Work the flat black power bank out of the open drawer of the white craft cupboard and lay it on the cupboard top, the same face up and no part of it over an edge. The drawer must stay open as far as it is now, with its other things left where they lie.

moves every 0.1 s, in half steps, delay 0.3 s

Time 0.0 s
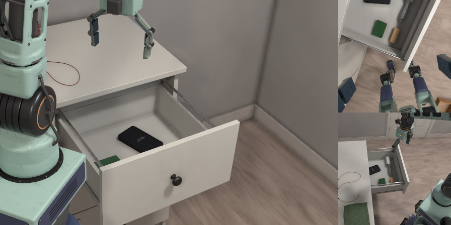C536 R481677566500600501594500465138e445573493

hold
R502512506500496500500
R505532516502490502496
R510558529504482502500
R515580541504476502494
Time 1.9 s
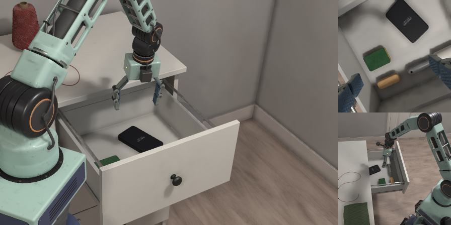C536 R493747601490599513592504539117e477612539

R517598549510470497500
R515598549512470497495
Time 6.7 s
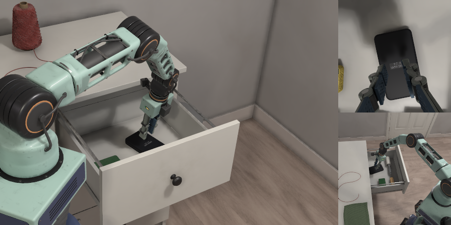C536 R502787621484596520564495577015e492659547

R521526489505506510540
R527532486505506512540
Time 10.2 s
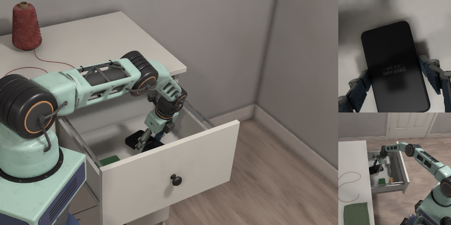C536 R504801622475594523568500574086e494677544

R505460490
R502478496
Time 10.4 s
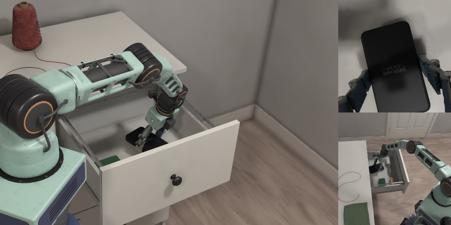C536 R505795621475594524568499574086e496669543

hold
hold
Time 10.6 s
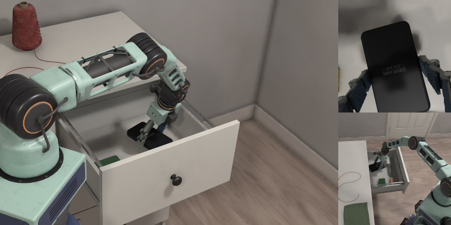C536 R505790620475594524568499574086e497666543

hold
R500476494500502500500
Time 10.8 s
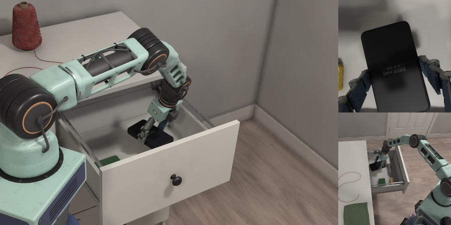C536 R506787619475594523568500574086e498664542

R497450490500504500500
R497422486500508500500
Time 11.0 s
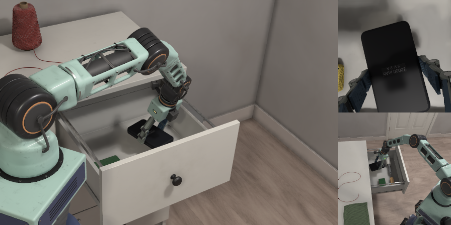C536 R506788620475594523568500574086e498664542

R495408482498508502500
R495396480498508502500
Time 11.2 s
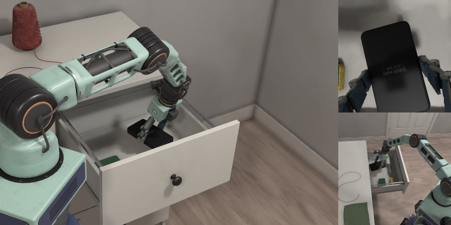C536 R506784619475594524568500573086e499658541

R493392480500508502500
R495392480500510500500
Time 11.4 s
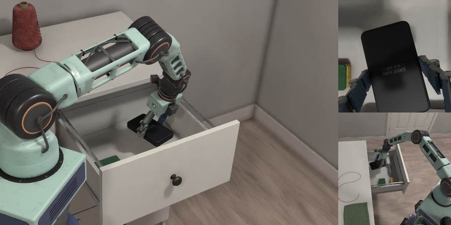C536 R505775617476594525571499571086e499647539

R495392480498510500500
R489392483498508502500
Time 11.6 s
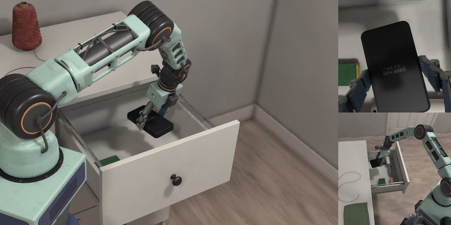C536 R504764615477594525573500568086e499635536

R483396491500508502500
R467414518500506502500
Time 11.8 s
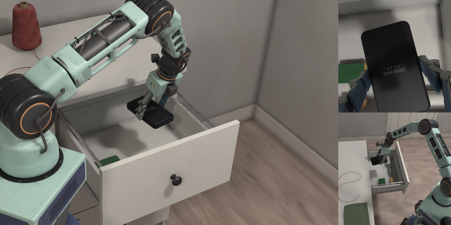C536 R504755613478594526575499566086e498630534

R445438550500504500500
R431470575
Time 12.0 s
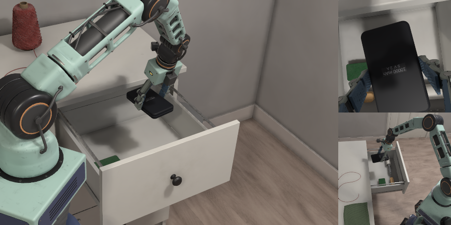C536 R502741611479594527578500563086e494616529

R431492583
R431502583
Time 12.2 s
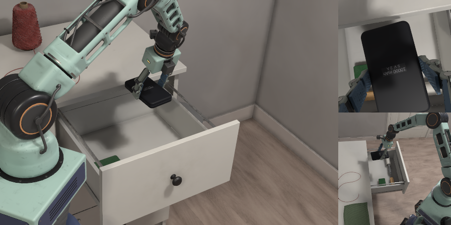C536 R498732614479594527579500561086e489612530

R429502585
R431500583
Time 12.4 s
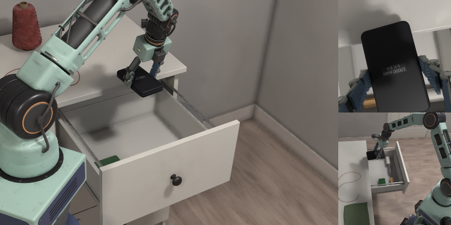C536 R490730622479594527579500561086e484614536

R433502581
R435508578
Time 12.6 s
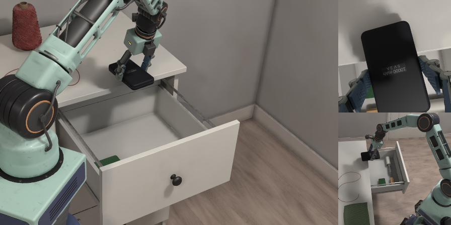C536 R482731631479594526579500561086e479618542

R442514570
R461526547
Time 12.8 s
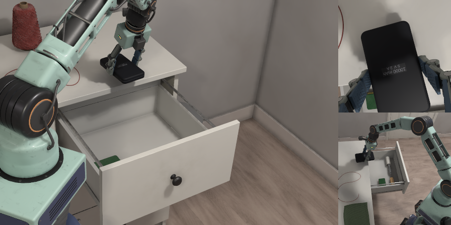C536 R475731640479594527579500561086e474623548

R480538525
R493538510
